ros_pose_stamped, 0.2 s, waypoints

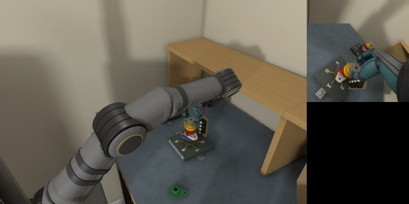R 520 121 124, 0 0 -100, -13 99 0, 23, tips 13 21 104, 20 56 105, 6 56 105. Base. Camera 166 -340 584, 35 76 -55, 89 -44 -4
pose: {position: {x: 0.5200, y: 0.1206, z: 0.1237}, orientation: {x: 0.064, y: -0.998, z: 0.002, w: 0.000}}
gripper: {position: 0.0232}
thumb: {thumb_x: 0.0126, thumb_y: 0.0206, thumb_z: 0.1043}
index: {index_x: 0.0202, index_y: 0.0565, index_z: 0.1050}
middle: {middle_x: 0.0056, middle_y: 0.0563, middle_z: 0.1047}
base: {forward: 0.0000, left: 0.0000, turn_left: 0.000}

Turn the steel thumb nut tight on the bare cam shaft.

pose: {position: {x: 0.5197, y: 0.1204, z: 0.1238}, orientation: {x: -0.244, y: -0.970, z: 0.002, w: 0.001}}
gripper: {position: 0.0084}
thumb: {thumb_x: 0.0135, thumb_y: 0.0326, thumb_z: 0.1018}
index: {index_x: 0.0192, index_y: 0.0516, index_z: 0.1040}
middle: {middle_x: 0.0056, middle_y: 0.0513, middle_z: 0.1037}
base: {forward: -0.0002, left: 0.0000, turn_left: 0.000}
